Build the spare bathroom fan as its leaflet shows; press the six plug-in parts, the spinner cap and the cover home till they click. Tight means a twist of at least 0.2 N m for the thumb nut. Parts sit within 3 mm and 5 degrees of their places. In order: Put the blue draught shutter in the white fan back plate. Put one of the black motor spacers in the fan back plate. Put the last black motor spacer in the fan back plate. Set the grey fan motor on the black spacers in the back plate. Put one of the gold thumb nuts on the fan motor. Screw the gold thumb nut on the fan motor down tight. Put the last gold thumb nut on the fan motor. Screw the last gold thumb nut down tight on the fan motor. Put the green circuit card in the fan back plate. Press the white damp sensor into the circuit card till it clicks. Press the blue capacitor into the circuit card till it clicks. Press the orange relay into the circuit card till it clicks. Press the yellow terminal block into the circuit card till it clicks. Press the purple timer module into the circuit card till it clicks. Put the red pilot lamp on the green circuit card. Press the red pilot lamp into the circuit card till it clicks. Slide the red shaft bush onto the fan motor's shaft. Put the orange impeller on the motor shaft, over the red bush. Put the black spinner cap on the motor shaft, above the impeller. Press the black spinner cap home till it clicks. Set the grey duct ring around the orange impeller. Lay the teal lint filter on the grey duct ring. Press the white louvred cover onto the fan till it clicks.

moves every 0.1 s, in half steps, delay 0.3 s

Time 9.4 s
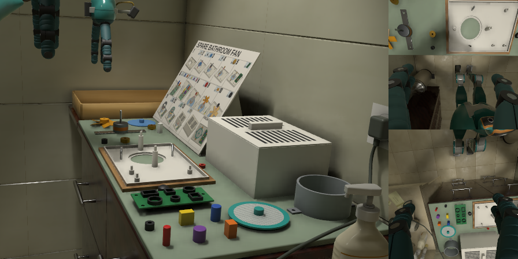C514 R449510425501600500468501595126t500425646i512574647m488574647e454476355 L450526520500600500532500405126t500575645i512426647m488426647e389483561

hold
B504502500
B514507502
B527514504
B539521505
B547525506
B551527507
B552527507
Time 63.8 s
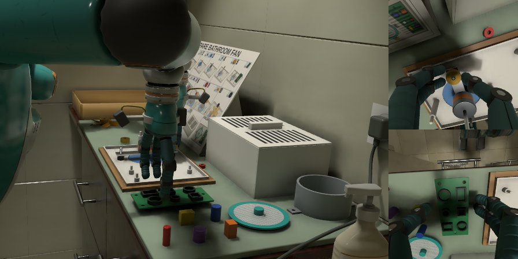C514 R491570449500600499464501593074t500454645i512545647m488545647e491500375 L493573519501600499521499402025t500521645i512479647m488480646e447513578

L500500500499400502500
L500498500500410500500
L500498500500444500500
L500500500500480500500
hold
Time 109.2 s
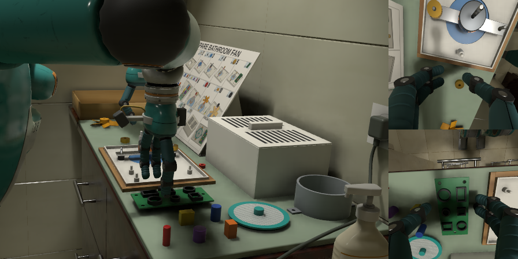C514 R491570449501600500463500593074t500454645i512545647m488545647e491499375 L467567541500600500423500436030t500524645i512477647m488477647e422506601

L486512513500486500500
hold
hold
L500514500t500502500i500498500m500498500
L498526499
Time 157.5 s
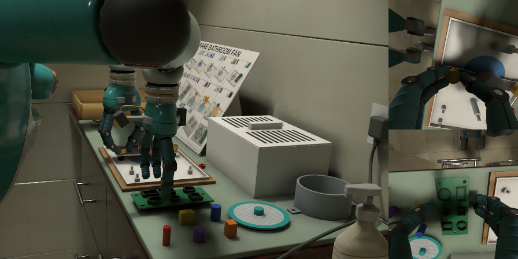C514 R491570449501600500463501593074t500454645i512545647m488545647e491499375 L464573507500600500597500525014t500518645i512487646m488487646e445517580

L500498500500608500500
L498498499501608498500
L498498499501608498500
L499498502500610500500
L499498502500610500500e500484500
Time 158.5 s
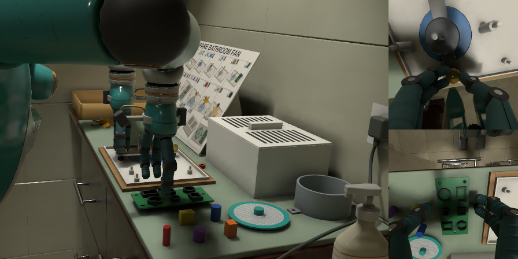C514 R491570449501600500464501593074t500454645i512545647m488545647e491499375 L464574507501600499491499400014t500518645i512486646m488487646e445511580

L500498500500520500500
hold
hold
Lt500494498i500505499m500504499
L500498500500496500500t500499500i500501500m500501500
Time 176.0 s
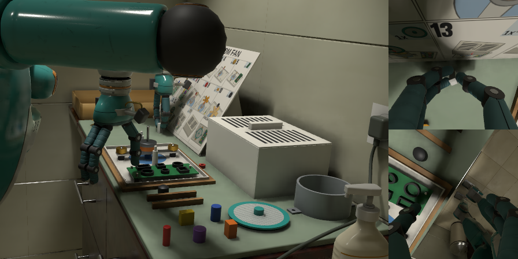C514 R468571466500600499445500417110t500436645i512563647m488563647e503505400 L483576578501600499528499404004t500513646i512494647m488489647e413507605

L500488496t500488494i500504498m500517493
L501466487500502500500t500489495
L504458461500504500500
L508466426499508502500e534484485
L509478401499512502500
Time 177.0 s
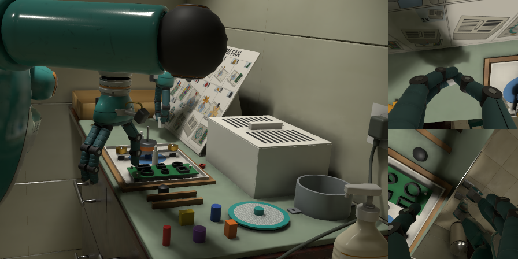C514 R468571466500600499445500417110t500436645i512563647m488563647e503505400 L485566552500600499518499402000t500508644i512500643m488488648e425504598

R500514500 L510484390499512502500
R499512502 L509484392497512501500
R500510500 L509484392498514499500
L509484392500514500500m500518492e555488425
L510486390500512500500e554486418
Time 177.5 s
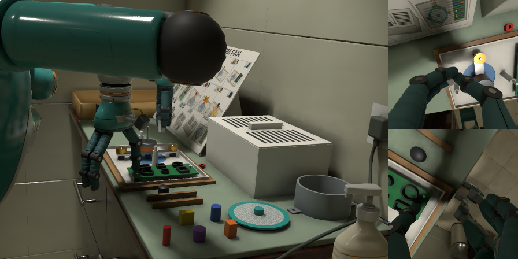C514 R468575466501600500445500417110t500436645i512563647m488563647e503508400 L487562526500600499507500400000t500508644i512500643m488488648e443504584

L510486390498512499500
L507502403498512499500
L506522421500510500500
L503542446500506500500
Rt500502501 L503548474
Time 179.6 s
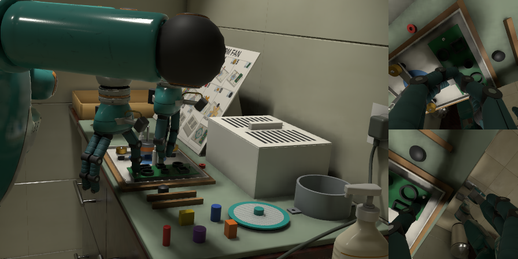C514 R468575466502600501445502417110t500436645i512563647m488563647e503508400 L490568487495599509477508403000t500509645i512500643m488489648e460506549

hold
L502502501500498500500
Rt500503501 L502504501500496500500
L502508501
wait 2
L500502500
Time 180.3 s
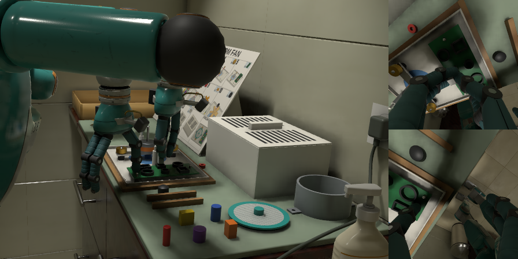C514 R468575466502600501445502417110t500436645i512563647m488563647e503508400 L490569487495599509479508403000t500509645i512500643m488489648e460507549

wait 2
L500502500500496500500
L501502498500488500500
L501504498500496500500
L501504498500518500500
L498504499500522500500m500519491
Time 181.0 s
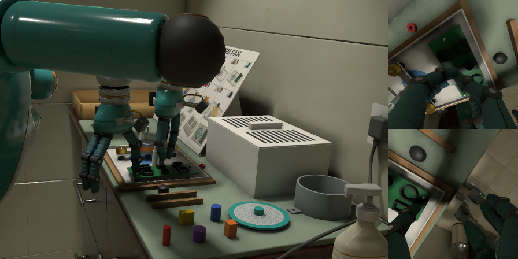C514 R468575466502600501445502417110t500436645i512563647m488563647e503508400 L490570487495599509483508402000t500509645i512500643m488489648e460507549

L500504500500504500500
L502506501500490500500
L500510500
L500512500
L500514500
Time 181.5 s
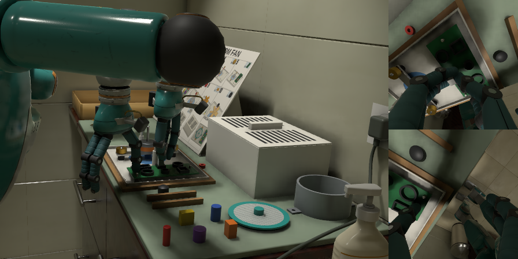C514 R468575466502600501445502417110t500436645i512563647m488563647e503508400 L490570487495599509478508403000t500509645i512500643m488489647e460507549

Rt500504502 L500518500
L500518500
L499518502
R500504500496500502500t500504501
hold
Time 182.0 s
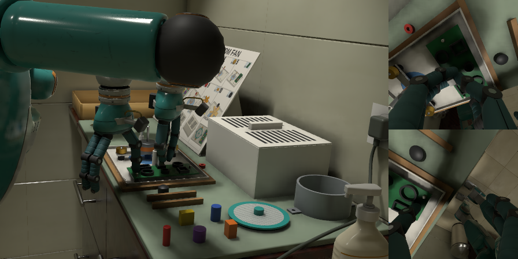C514 R468575466502600501445502417110t500436646i512563647m488563647e503508400 L490572487495599509479508403000t500509645i512500643m488489647e460508549

hold
Rt500503500
Rt500509500i500492500m500493500 L500508500t500495498i500501499m500509496
Rt500512500i500488500m500489500 L500504500t500501500i500501500m500501500
Rt500512500i500488500m500489500 Lt500502500i500498500m500499500
Ri500488500m500489500 L499504502t500503500i500497500m500498500
R498504496t500509500i500488500m500489500 Lt500503500i500495500m500497500
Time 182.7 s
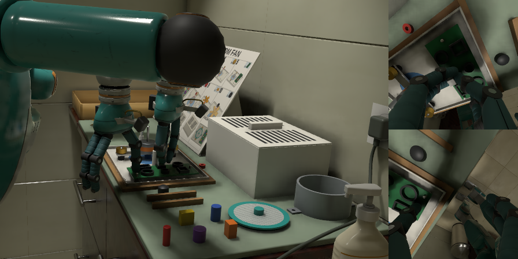C514 R469575466502600501445502417102t500439646i512557647m488558647e503508400 L490572487495599509479508403000t500509645i512500643m488488647e460508549

R498500496t500508500i500488500m500489500 L502500501t500506500i500490501m500495499
R499498497t500509500i500488500m500489500 L502486501t500507500i500489502
R501496498t500510500i500488500m500488500 L500462500t500504500i500490503m500498499
R501494498t500509500i500488500m500488500 L493448505498486499500i500493503
R501492498t500509500i500488500m500488500 L477452517497462498500
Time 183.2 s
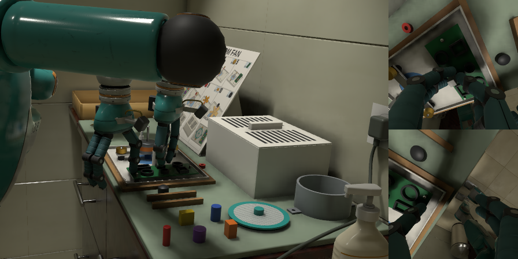C514 R468575466502600500445501417077t500448645i512541647m488543647e503508400 L490572487495599509479508403009t500515645i512493643m488484647e460508549

R500492500t500509500i500488500m500488500 L466462527497442498500
R502492501t500512500i500495500m500493500 L461468531497434498500i500498500
R504490498500502500500t500512500i500495500m500494500 L459474527497432498500i500499500
R510484490500508500500t500512500m500496500 L459480523498432496500
R526480476500522500500t500505500i500499499m500498499 L457492510499432497500
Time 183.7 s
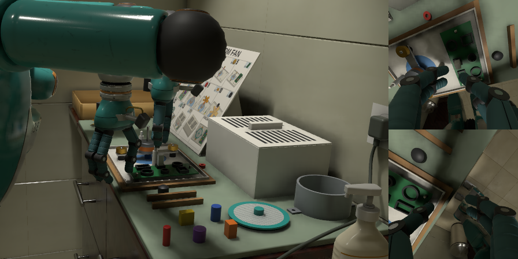C514 R469573465501600499445500417044t500463645i512523647m488525647e503506400 L484560492495600505516505401017t500518645i512484647m488483646e458502558

R545478459500542500500t500503499i500495499m500494499 L454508492499432497500
R561480445500556500500t500503500i500499500m500499500 L453522473499432497500
R573480438500562500500i500498500m500498500 L450532462499432497500
R580484442502564501500t500509498i500495498m500495498 L452538456500432496500
R587492449500564500500t500501500i500500501m500500499e459474442 L452540456500434496500
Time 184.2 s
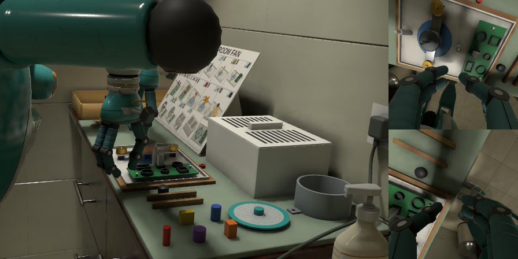C514 R478568457501600500424501435029t500474645i512520646m488520646e497500386 L472559492497600500571502429017t500518645i512484646m488483646e455501565

R593500454500564500500t500505499i500497499m500497499 L461540464499446497500
R598502457500564500500t500499501i500503501m500503501 L475540476501464498500
R596506461498560499500m500503501 L486532488500480500500
R593506463498558499500i500503501 L496514495
R575510469498548499500
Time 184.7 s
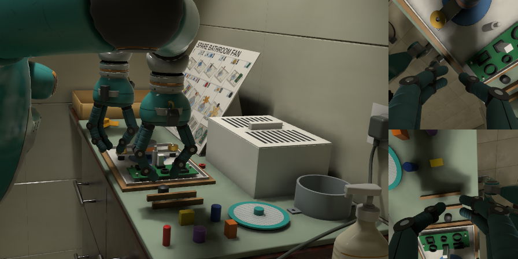C514 R498565445500600500401500484021t500479644i512518646m488518645e487495371 L461568483500600499596500471017t500518645i512484646m488483646e458507558

R551516479500532500500
R528516488500518500500
hold
R502502501
hold
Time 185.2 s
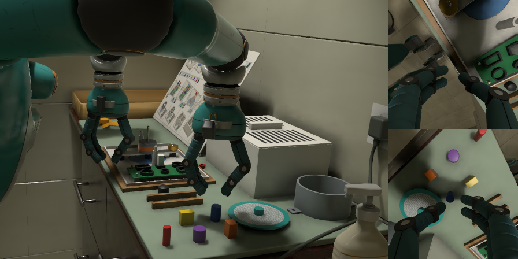C514 R518568436499600500404499527025t500479645i512520647m488521646e487496370 L460571482500600499597500477017t500518645i512484646m488483646e458508557

hold
R498516499
R497532501
R497536501
R500530500
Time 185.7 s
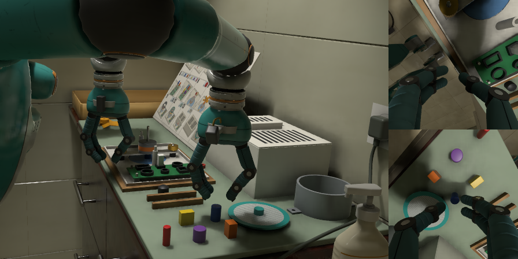C514 R519569436500600500404500528025t500479645i512520647m488521646e487497370 L460571482500600499597500476017t500518645i512484646m488483646e458508557

R498518499
R500506500
hold
hold
Rt500503500i500496500m500497500 Lt500505500i500495500m500495500
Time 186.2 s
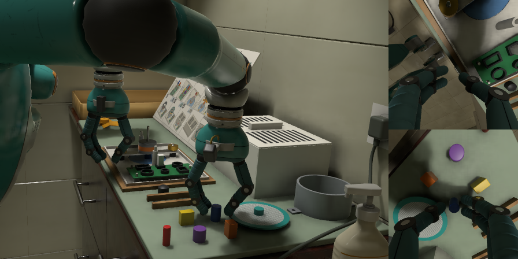C514 R518576436500600499404500527025t500479645i512520647m488521646e488500371 L460571482500600499597500476017t500518645i512484646m488483646e458508557

Rt500504500i500495500m500496500 Lt500514500i500486500m500487500
Ri500495500 Lt500521500i500478500m500479500
Rt500504500i500495500m500496500 Lt500526500i500474500m500474500
Rt500504500i500495500m500496500 Lt500527500i500472500m500472500
Rt500504501i500495500m500496501 Lt500526500i500472500m500472500
Rt500504501i500495500m500496501 Lt500519500
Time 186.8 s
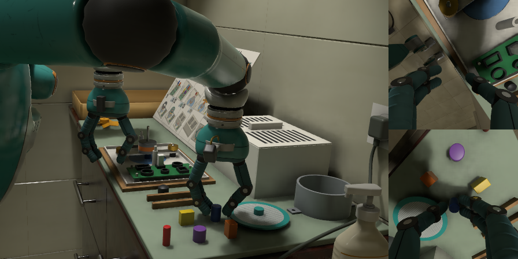C514 R518576437500600499404500527016t500483645i512515647m488517646e488500371 L460571482500600499597500476055t500537645i512465647m488465647e458508557

Rt500499500i500494500m500495500
Rt500502499i500498499m500498499
Rt500507497i500495498m500496498
Rt500513495i500494497m500493497
Rt500515494i500491496m500491496
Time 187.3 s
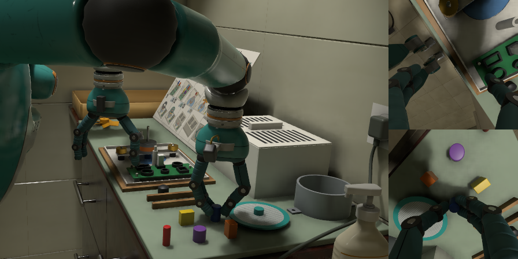C514 R518576437500600499404500527010t500484646i512510647m488512647e488500371 L460571482500600499597500476109t500564646i512437647m488437647e458508557

R500496500i500490495m500490496
R498478503
R496458511500502500500
R486454540500508500500i500492497m500489496e516482525
R474466573500516500500
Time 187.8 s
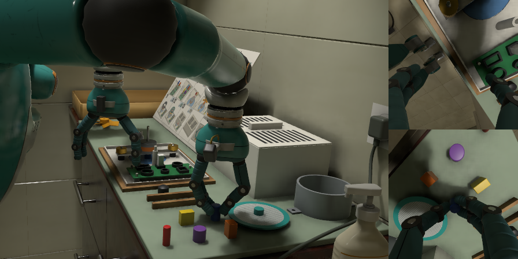C514 R518573437500600500404500528007t500487645i512509646m488513647e488499371 L460571482500600499597500476110t500564646i512437647m488437647e458508557

R467482594500520500500
R465492600500522500500 L500502500
R466498598500522500500 L500508500
R466498598500522500500 L497514501
R465498600500522500500e533508591 L497516501
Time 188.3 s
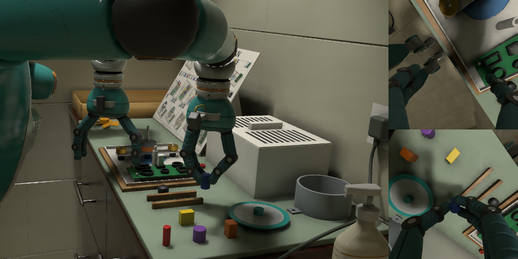C514 R511567458500600499409501542007t500488645i512510646m488513647e496499383 L460572482500600499597500476110t500564646i512437647m488437647e458508557

R464498599500522500500 L500514500
R466498596500520500500 L500514500
R468500588502518501500 L500512500
R476510565503514499500 L500508500
R487516539501510498500
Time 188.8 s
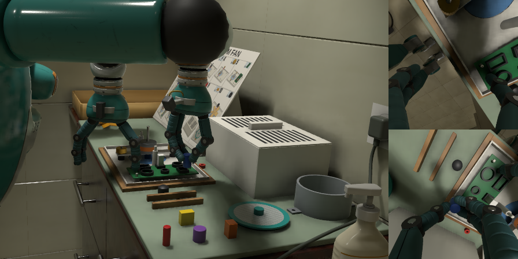C514 R502566482501600499419501558007t500488645i512510646m488513647e504502408 L460575482500600499597500476110t500564646i512437647m488437647e458510557

R495514516 L500506500t500499500
hold
hold
hold
R501502498505500503500 Lt500499501
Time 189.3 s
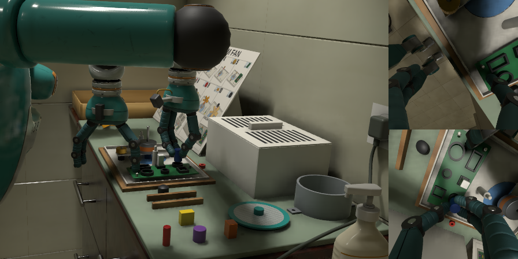C514 R499569492501600499423501564007t500488645i512510646m488513647e505505418 L460575482502600499597498476110t500565645i512437647m488437647e458511557

R502504497509500508500
R502506497
R501508498 Lt500498501
hold
R500504500
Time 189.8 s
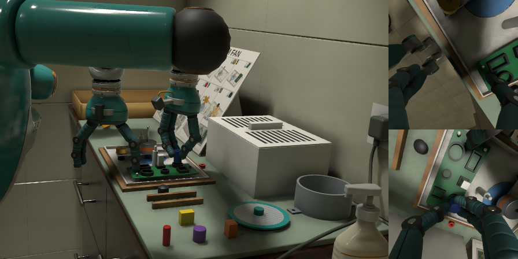C514 R499569491498600503423496564007t500488645i512510646m488513647e505506415 L460575482502600499597498477110t500565645i512437647m488437647e458511558

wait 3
R500506500
R500508500
R500512500 Lt500497501
R500514500
R500516500 Lt500497500
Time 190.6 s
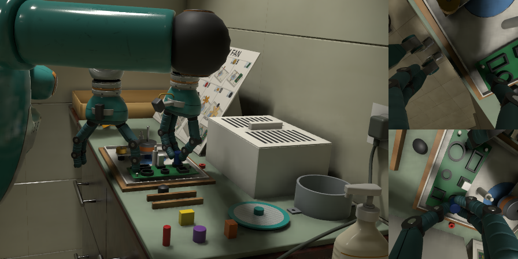C514 R499570491498600504423496564006t500488645i512510646m488513647e505506415 L460575482502600499597498477110t500565646i512437647m488437647e458511558

R500518500
R500518500
R500520500
Lt500497501
hold
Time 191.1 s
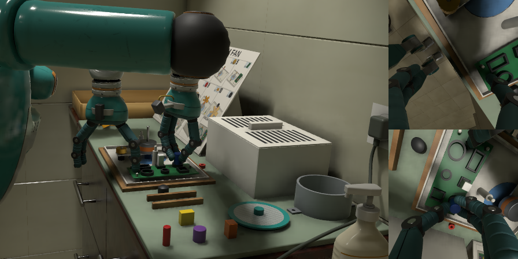C514 R499572491498600504423496564006t500488645i512509646m488512647e505507415 L460575482502600499597498477110t500565645i512437647m488437647e458511558

R500514500
hold
Rt500509497i500494498m500491497
R500508500t500503499i500498499m500497499 Lt500496502
R500504500t500499500i500501500m500501500
R500504500t500498500i500502500m500502500
Rt500497500i500504500m500504500 Lt500496501
Rt500496500i500505500m500504500
R502498501t500495500i500508501m500505500
